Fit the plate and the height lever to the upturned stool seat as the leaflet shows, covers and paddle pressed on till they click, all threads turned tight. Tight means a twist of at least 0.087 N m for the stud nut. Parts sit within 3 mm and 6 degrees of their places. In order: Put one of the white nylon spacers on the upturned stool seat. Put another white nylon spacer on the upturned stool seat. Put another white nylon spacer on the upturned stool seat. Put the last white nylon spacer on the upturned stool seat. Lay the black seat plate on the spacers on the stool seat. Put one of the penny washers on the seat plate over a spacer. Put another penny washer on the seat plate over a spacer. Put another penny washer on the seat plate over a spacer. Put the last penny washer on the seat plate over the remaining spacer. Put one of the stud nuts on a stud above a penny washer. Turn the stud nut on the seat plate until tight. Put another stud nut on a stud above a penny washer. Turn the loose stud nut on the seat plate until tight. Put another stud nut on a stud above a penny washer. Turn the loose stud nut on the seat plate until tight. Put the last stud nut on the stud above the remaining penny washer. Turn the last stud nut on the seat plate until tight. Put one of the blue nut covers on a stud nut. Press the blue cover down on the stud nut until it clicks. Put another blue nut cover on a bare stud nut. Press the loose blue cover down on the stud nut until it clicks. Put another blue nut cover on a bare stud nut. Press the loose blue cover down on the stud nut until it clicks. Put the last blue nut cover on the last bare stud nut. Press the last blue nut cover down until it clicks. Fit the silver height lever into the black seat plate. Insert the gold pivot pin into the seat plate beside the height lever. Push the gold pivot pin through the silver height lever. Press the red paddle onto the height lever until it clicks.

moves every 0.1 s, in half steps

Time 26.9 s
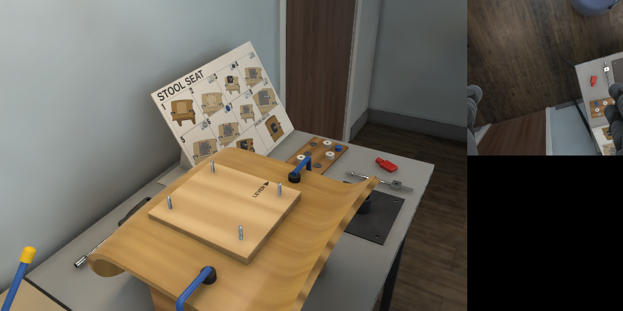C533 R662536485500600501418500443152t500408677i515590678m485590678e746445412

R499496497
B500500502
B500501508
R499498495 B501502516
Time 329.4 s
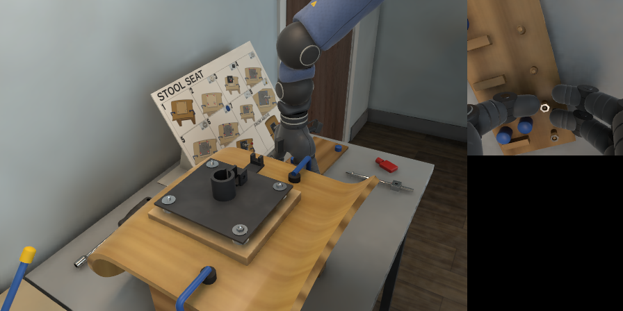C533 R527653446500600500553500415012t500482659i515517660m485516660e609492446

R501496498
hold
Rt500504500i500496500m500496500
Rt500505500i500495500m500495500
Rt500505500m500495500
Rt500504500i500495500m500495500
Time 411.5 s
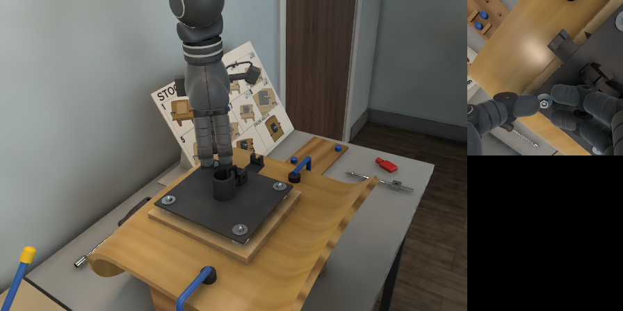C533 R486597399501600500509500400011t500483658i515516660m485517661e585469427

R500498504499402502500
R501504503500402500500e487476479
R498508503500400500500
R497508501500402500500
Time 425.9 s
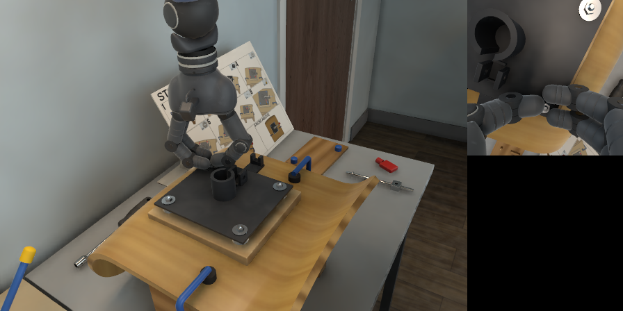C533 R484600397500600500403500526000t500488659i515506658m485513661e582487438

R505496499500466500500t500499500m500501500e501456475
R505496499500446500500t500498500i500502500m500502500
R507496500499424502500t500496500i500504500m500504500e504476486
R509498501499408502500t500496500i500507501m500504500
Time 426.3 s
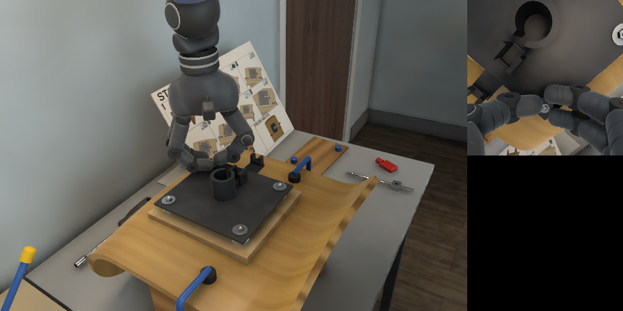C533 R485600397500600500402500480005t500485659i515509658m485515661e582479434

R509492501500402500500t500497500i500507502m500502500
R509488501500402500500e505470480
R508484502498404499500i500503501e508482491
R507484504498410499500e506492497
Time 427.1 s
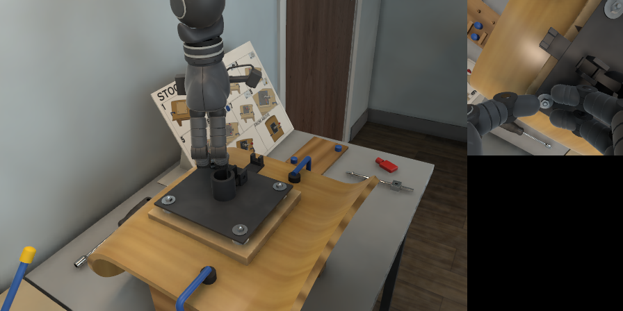C533 R486597399500600500494500400011t500483659i515515660m485516660e585468427

R501496505500404500500
R501498505500402500500
R498502503498402499500
R498506503498402499500e485480478
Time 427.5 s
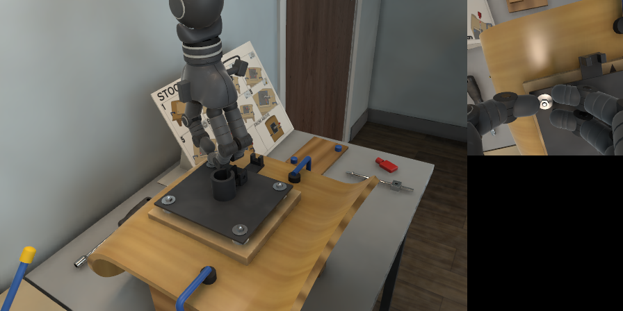C533 R486598400501600500569499427011t500483659i515516660m485516660e584462422

R498508503499402502500
R497508501499402502500
R497506501500402500500e479478472
R496502500500402500500
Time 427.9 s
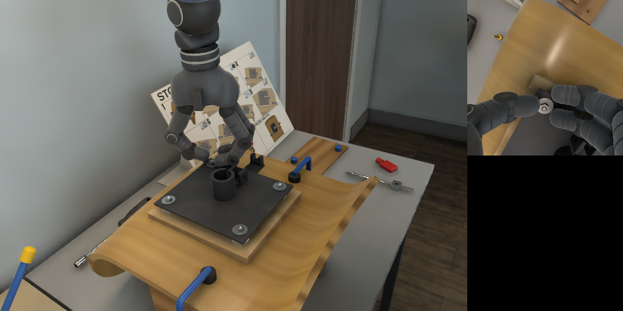C533 R485600401501600500600499492011t500483659i515516660m485516660e581456415

R497496498499402502500
R498496496497400501500e483478469
R498496496497398501500
R497496494499398502500
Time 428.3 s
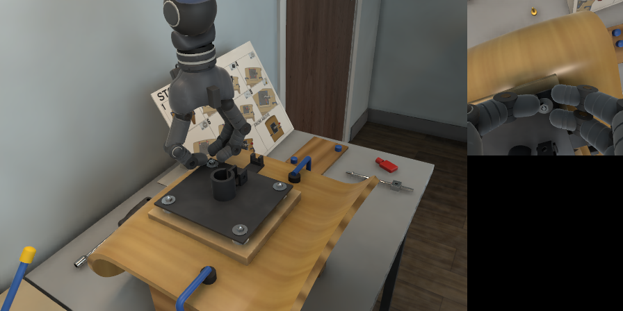C533 R483600401501600500583500555011t500483659i515516660m485516660e578450407

R497496494499400502500
R501498494500398500500e476476458
R501496494500396500500
R501496491500398500500
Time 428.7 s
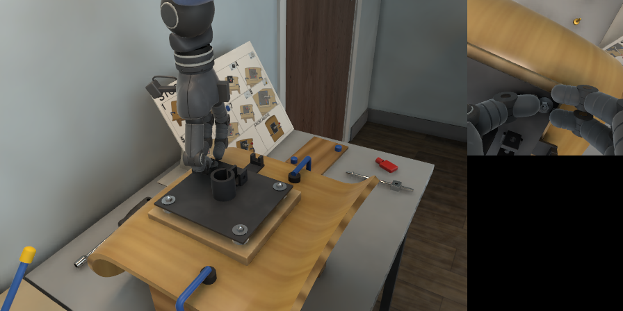C533 R483600399501600500513500599011t500483659i515516660m485516660e574444398

R502496492497398501500
R504496493497416501500
R504496498499458502500
R503496499500488500500
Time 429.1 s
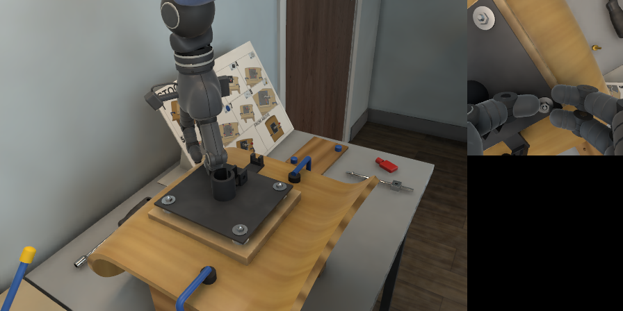C533 R483600398500600500466500594011t500483659i515516660m485516660e572440391

hold
hold
Rt500505500i500495500m500495500
hold
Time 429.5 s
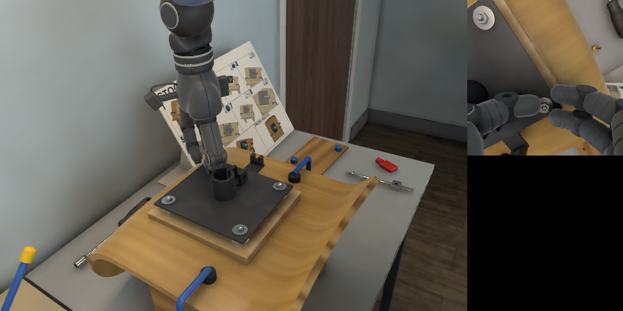C533 R483600398501600500466500594007t500485659i515514660m485514660e571441391

Rt500505500i500495500m500495500
Rt500504500i500495500m500495500
Rt500499499i500495500m500500501
Rt500501499i500500499m500499499
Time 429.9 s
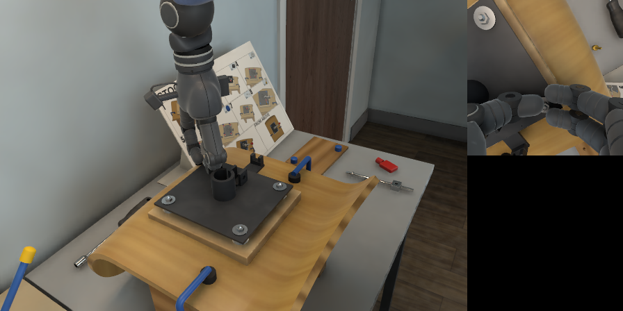C533 R483600398501600500466500594001t500487659i515508660m485512661e571440391

Rt500503497i500500499m500497498
Rt500505497i500499498m500496497
R503498499502512501500e500516523
R502498501502538501500t500506497i500498499m500495497e518544573
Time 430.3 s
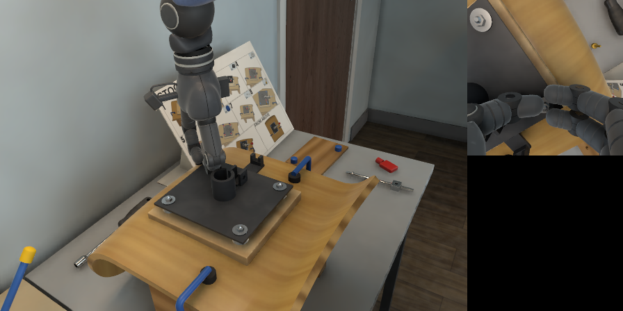C533 R483600398500600500473500596000t500487658i515508658m485512660e572441393

R502496504500564500500e525562597
R503496506500588500500
R503498506502600501500
R502498504502604501500m500495498
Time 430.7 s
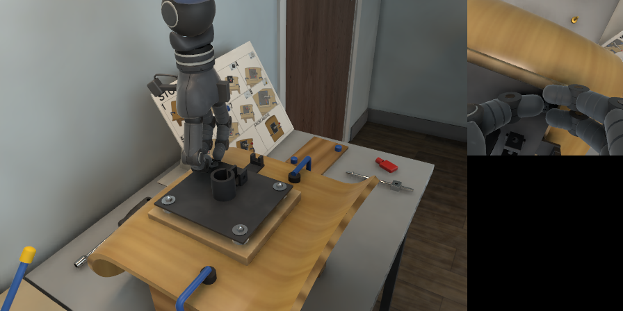C533 R483600400500600500528500596000t500487659i515507658m485512660e577451409

R504498505502602501500
R507498504500602500500i500499500
R507498504501600498500m500494497
R508498502501600498500
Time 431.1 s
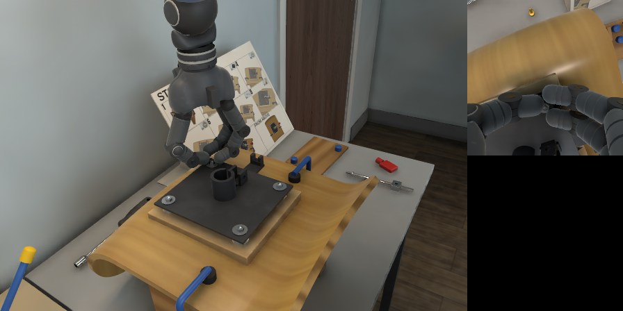C533 R483600401500600499591500542000t500487659i515506658m485512661e581459417

R509498501502598501500
R509498501502598501500
R510498499500598500500e503532527
R510498499501600498500
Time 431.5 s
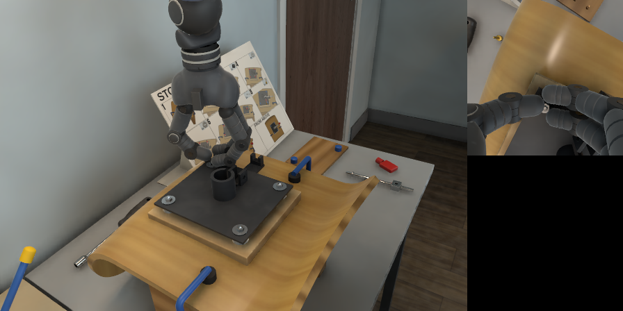C533 R485600401500600499596500470000t500487659i515506658m485512661e583465424

R509498496501598498500
R509498496503598499500
R508498493502600501500
R508498493500598500500
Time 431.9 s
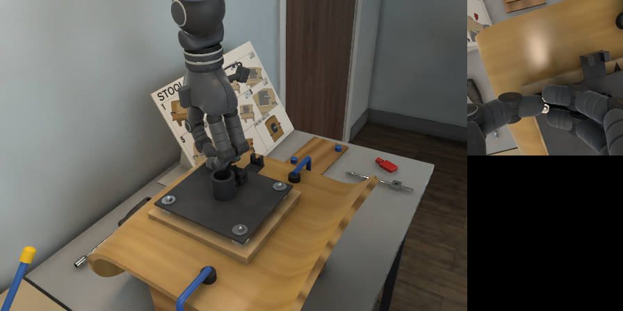C533 R486600400500600500550500413000t500487659i515506658m485512661e585472430

R506498494500596500500e496522514
R504498493500588500500e492506502
R502498492500586500500
R502498492500586500500
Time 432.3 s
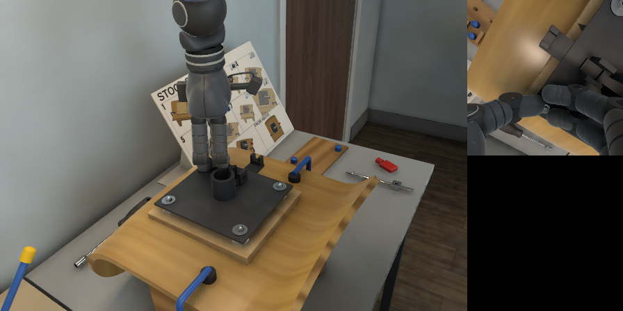C533 R486600399500600500486500401000t500488659i515506658m485513661e585475432

R502498492500592500500
R500498493501596498500
R500498493503596499500e488528514
R497498494502598501500
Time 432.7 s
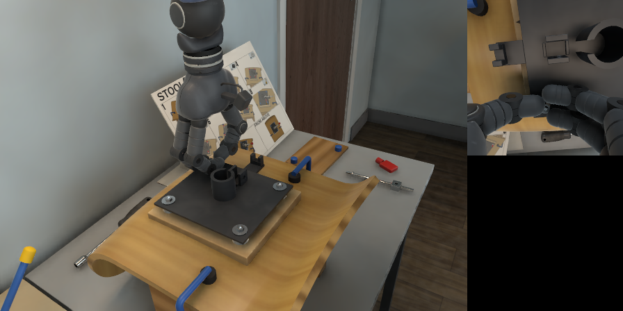C533 R486600398500600501425500434000t500488659i515506658m485513661e584481436

R496498495500598500500
R495498497500598500500
R495498497500598500500e489528512
R497498498502598501500
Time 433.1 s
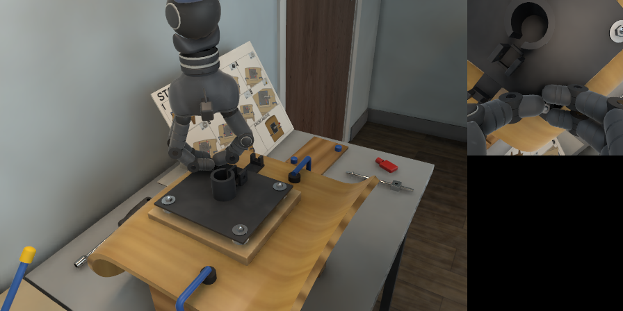C533 R485600397500600500400500502000t500488659i515506658m485513661e582487439

R497498498502576501500
R500498500500538500500
hold
hold
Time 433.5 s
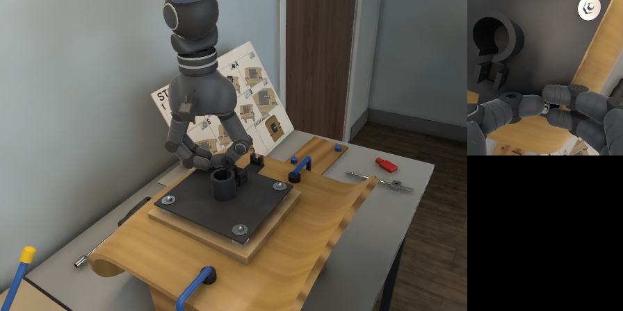C533 R484600397500600500404500528000t500488659i515506658m485513661e581490440

R503496499500494500500t500504498m500494498e500488493
R503496499500484500500t500501499m500498499e500470484
R504498498500466500500t500499500i500501500m500501500e501458478
R505498499500446500500t500498500i500502500m500503500
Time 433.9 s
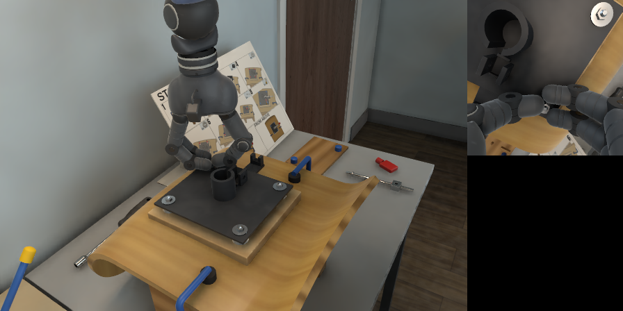C533 R484600397501600500401501510000t500487659i515506658m485513661e581484436

R507494500499424502500t500496500i500504500m500504500e506474485
R509492501499410502500t500495500i500507501m500504500
R511488502500402500500t500497500i500507502m500502500
R509486501498402499500i500506502
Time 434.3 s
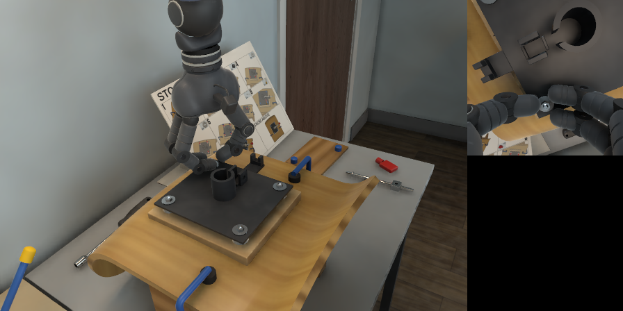C533 R486599398500600501416500446010t500483659i515513659m485517661e583477433

R508486502498406499500m500499499e505470482
R505486503499412502500e506482490
R505486503500416500500e505492496
R504490505500412500500
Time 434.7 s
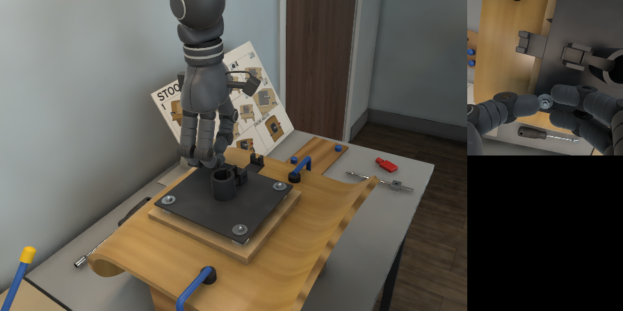C533 R486597398500600500459500409011t500483659i515516660m485516660e585472430

R503494506500406500500
R502496504500404500500
R501496503500402500500
R501498505500400500500e492472477
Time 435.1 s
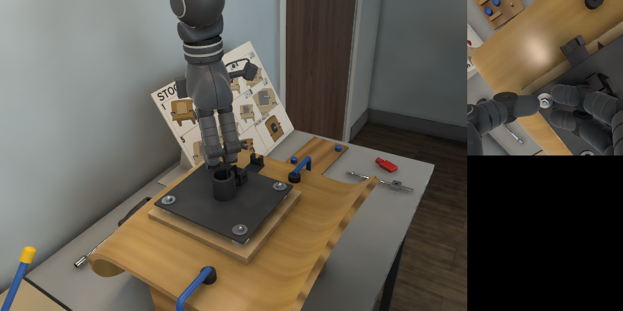C533 R486597400500600500538500408011t500483659i515516660m485516660e585467426

R500502504498402499500
R498504503497402501500
R498510503499402502500
R498510503499402502500e483478474
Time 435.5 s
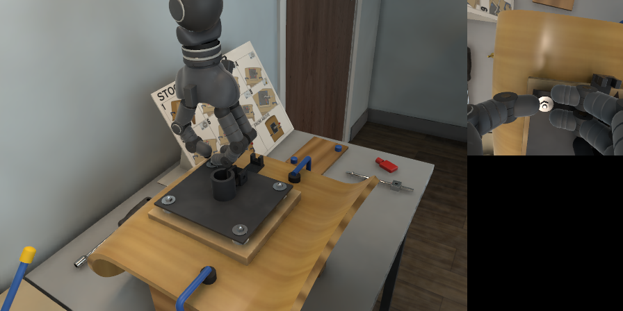C533 R485599401500600500590500457011t500483659i515516660m485516660e583461421

R497506498500402500500e478476469
R497502498500402500500
R497500498499402502500
R497498498499402502500
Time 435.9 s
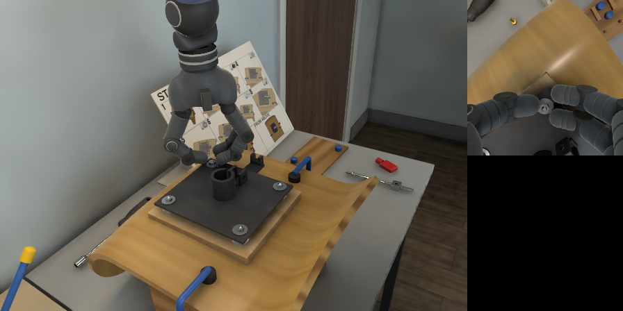C533 R484600401500600500598500520011t500483659i515516660m485516660e580455414

R498496496499398502500e478474462
R499496495500398500500
R498496492500398500500
R500496493498398499500
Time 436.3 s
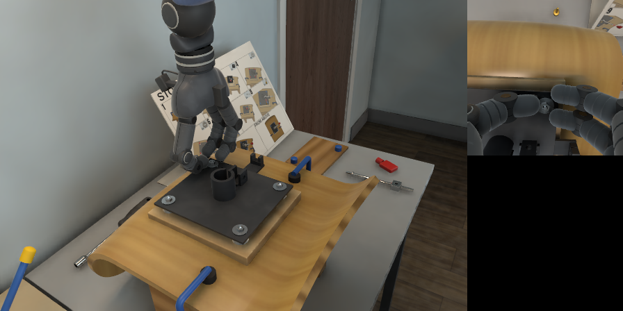C533 R483600400501600500549499587011t500483659i515516660m485516660e576448404

R501496494497398501500
R502498492497398501500
R502496492499398502500
R504496493500418500500e480484463
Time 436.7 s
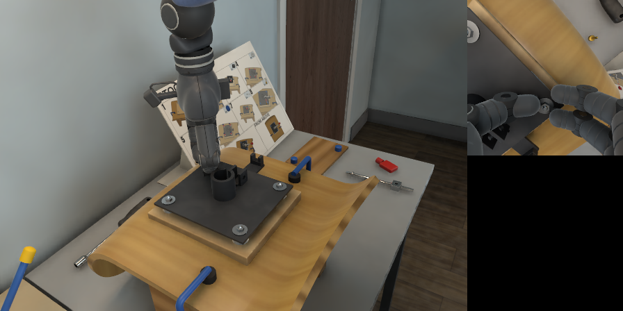C533 R483600399500600500476500597011t500483659i515516660m485516660e573443396

R504496498500458500500e484492479
hold
R503496499499498502500
hold
